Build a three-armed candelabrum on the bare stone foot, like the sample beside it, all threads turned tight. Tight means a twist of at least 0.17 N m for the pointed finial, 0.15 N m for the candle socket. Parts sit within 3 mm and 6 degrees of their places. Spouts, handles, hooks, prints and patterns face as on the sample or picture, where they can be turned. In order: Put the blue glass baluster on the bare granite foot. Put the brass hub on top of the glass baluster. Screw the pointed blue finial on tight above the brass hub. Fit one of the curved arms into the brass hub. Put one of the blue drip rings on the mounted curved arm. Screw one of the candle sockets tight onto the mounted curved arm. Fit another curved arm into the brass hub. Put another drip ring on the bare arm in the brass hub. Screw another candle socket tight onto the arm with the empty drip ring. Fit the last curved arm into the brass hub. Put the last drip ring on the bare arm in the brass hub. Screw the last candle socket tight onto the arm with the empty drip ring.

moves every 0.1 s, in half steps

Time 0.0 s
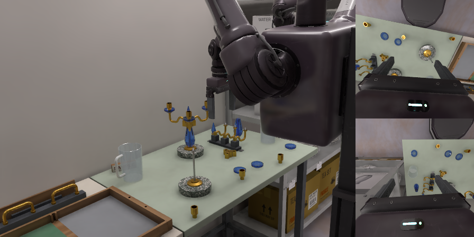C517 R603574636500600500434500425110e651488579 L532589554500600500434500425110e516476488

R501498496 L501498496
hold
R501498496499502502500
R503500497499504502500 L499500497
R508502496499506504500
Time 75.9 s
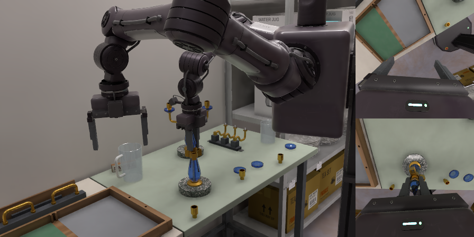C517 R505616546500600500565500576023e548520600 L460579465500600500599500513110e509502410

R503506502500524500500
R503506502500528500500
R503506502500520500500
R503506502500510500500
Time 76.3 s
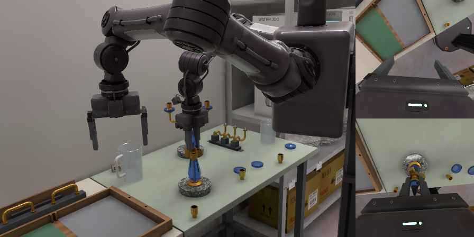C517 R505616546500600500575500567023e548521601 L460579465500600500599500513110e509502410

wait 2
R503502502500504500516
R503500502
hold
R503496502e499492497
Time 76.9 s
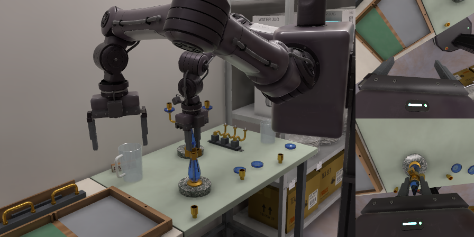C517 R505616546500600500575500566027e548521601 L460579465500600500599500513110e509502410

R503478499e503472492
R503460499e508458491
R503448499e511460495
R503440499e514462497
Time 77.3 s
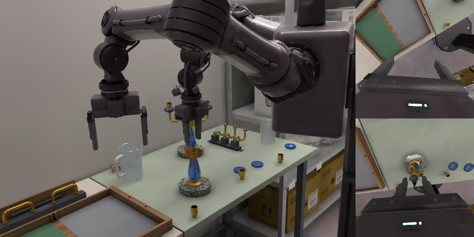C517 R505607546500600500576500565039e550513600 L460578465500600500599500513110e509502410

R502438501e517452492
R504444505500504500500e520452492
R514458519500510500500
R523476537498518499500
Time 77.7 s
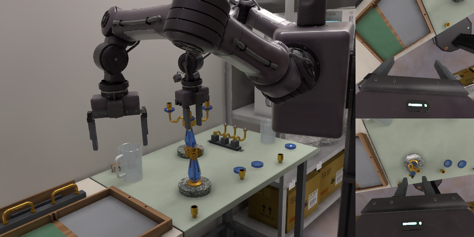C517 R507596549500600500580500561039e555504600 L460579465500600500599500513110e509503410

R530490559497524501500
R539502575499526502500e554490544
R548512579500528500500e561486542
R555516579500532500500
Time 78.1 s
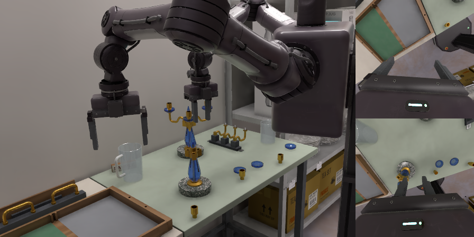C517 R516597565499600499591501542039e568503611 L460578466500600500599500513110e509502410

R562520586500534500500
R568522595499536502500
R569524601499538502500e599536553
R569524601498540499500e600536542
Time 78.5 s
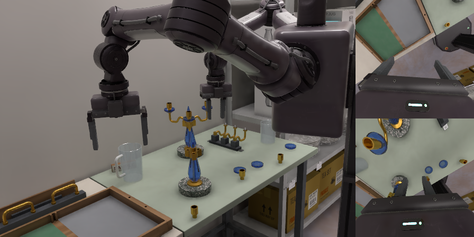C517 R530603587498600498599502514039e589510624 L460578466500600500599500513110e509503410

R566524601498540499500e599540532
R558524603500538500500e597552525
R550524607500538500500
R541526610498538499500
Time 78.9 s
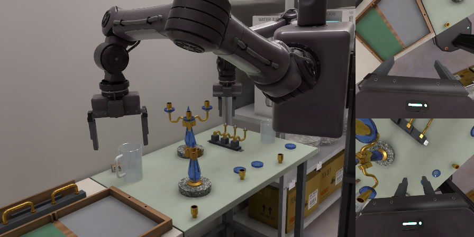C517 R541608607497600497599502488039e611521630 L460579465500600500599500513110e509503410

R527524616500540500500
R516524618500540500500
R504524614498538499500
R493528606500538500500e472492502
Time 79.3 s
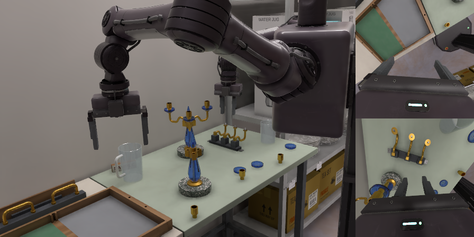C517 R545615636497600496589501455039e619528630 L460578466500600500599500513110e509503410

R489548580501538498500e465500505
R489566551500536500500e464522507
R494574523500530500500e474530506
R497566505502524501500e478528504
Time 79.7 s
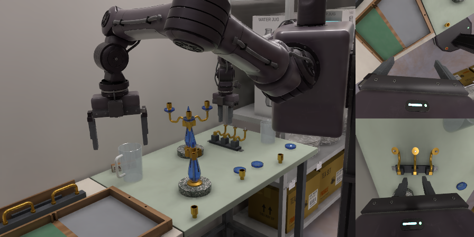C517 R543629646497600496575500434039e613531631 L460578466500600500599500513110e509502410

R498548499502516501500
R499530497499510502500
R499514497
hold
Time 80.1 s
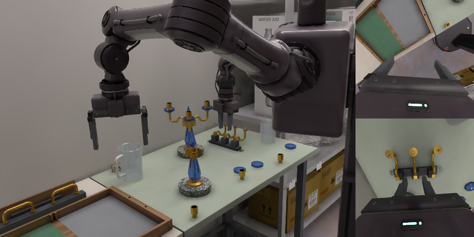C517 R543636646496600496571500429039e611534631 L460578466500600500599500513110e509502410

hold
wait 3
R499498497
R499496494
R499498494
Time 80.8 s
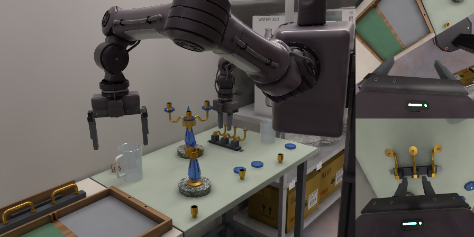C517 R543635645496600496571500429039e611534631 L460578466500600500599500513110e509502410

hold
hold
R503510499500502500500
R504522498
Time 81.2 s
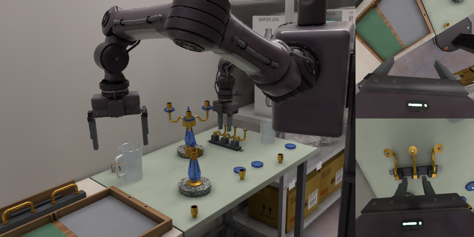C517 R543636645496600496570500429039e610534632 L460578466500600500599500513110e509502410

R504530498e492518502 Le497500505
R503532499502502501500
R503526499
R501514498
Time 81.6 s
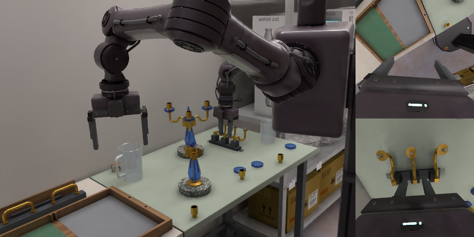C517 R543643645496600497569500428039e609537632 L460578466500600500599500513110e509503410

R501506498
hold
hold
R503498499500500500470
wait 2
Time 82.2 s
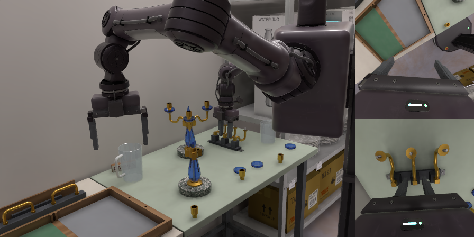C517 R543644645496600497569500428030e609538632 L460578466500600500599500513110e509503410

hold
hold
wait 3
R501498498500500500490
hold
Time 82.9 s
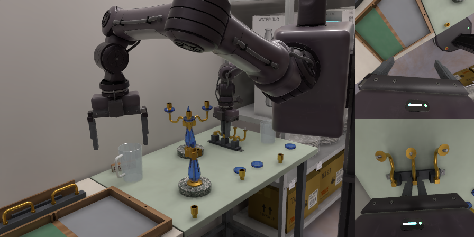C517 R543644645496600497569500428012e609538632 L460578466500600500599500513110e509503410

hold
hold
R501494498
R501478498
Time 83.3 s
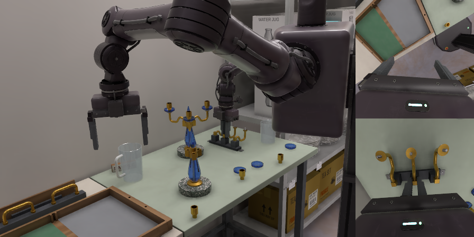C517 R543643645496600496569500428012e609538632 L460578466500600500599500513110e509503410

R501460498
R502446497500496500500
R501434498500492500500
R501418496503482499500
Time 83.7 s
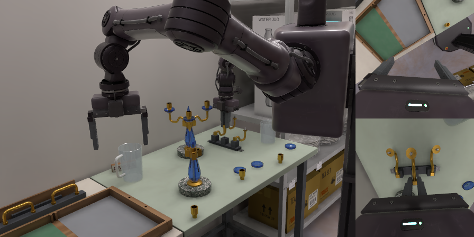C517 R543631645496600497573501431012e613535631 L460578466500600500599500513110e509503410

R502406489503470499500
R504408466503460499500
R507420437503456499500
R505434411501456498500e508482498
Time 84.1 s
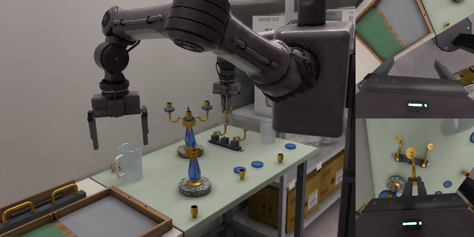C517 R544612635496600498590502457012e618532631 L460578466500600500599500513110e509503410

R500446393501456498500e496472499
R490452387501456498500e474460499
R477452388500456500500e453452497
R465452391500458500500e440434493
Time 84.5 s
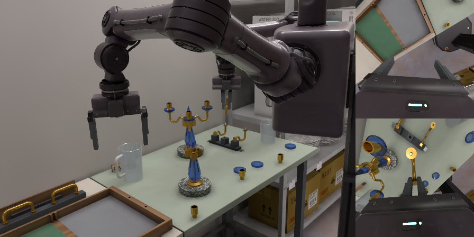C517 R540601611497600498599502489012e614524630 L460578466500600500599500513110e509503410

R457452396502458501500e425420482
R453452402502458501500e419422474
R450456410500460500500e418424464
R448466421500464500500e419436459
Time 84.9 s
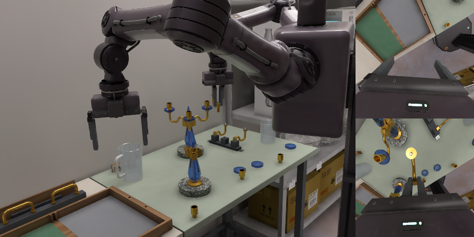C517 R531592593498600499598502517012e598507625 L460579465500600500599500513110e509503410

R446480427500468500500e418456461
R439492419500464500500e407470456
R430496411500460500500e399476446
R427498404500458500500e399482436
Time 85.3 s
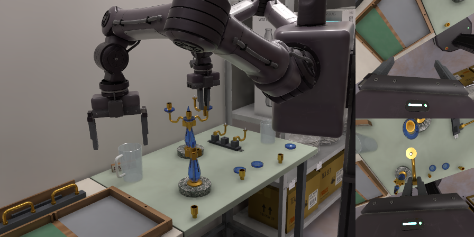C517 R515589572500600499588501548012e578499614 L460579466500600500599500513110e509502410

R431498402502458501500e406486428
R439500408501460503500e420492429
R452508418499462502500e432502437
R467532441500462500500e440522454
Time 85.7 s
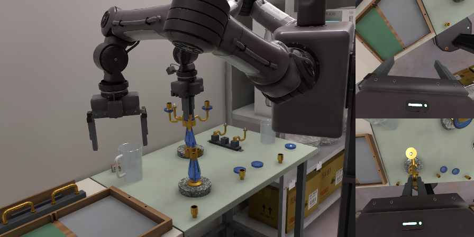C517 R502591552500600499569500573012e560497599 L460579465500600500599500513110e509503410

R480558465500462500500
R491568484499468502500
R501564498502476501500
R505548503502482501500
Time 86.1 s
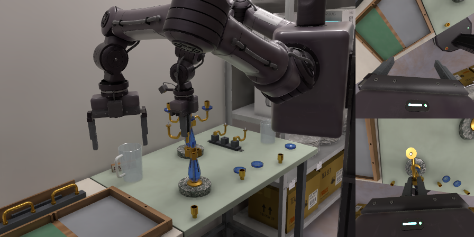C517 R500606549501600500550500586012e551504594 L460579466500600500599500513110e509502410

R503530502499488502500
R502512501
hold
R504498501
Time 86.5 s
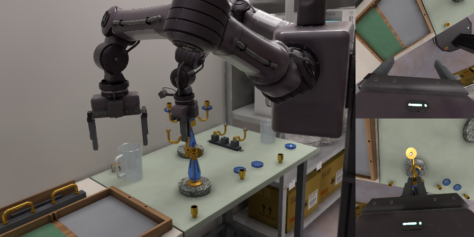C517 R500609549500600499547501588012e550506595 L460579465500600500599500513110e509503410

hold
hold
R503502502
R503506502
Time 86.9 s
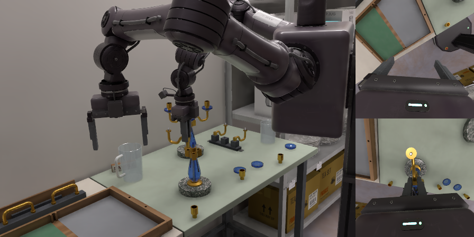C517 R500610549500600499547500588012e550506595 L460579465500600500599500513110e509503410

R502508501
R502508501
R503508502
R503506502
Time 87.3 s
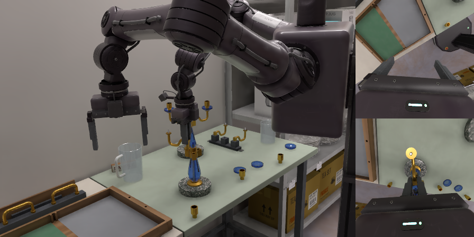C517 R500612549500600499547500588012e549507595 L460579465500600500599500513110e509503410

R503506502
R503508499
R503510499
R504508501
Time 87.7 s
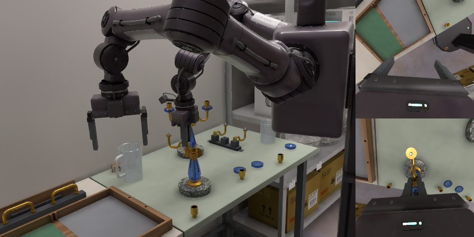C517 R500614549500600500547500588012e549509595 L460579465500600500599500513110e509503410

R504508501
R504508501
R503508499
R503508499
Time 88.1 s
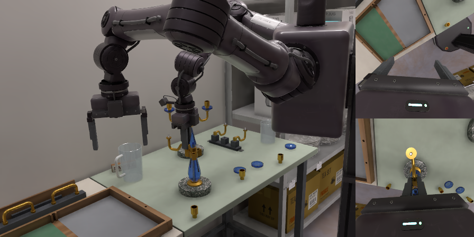C517 R500616549500600500547500588012e548510595 L460579465500600500599500513110e509503410

R504506501
R504506501
hold
R503498499
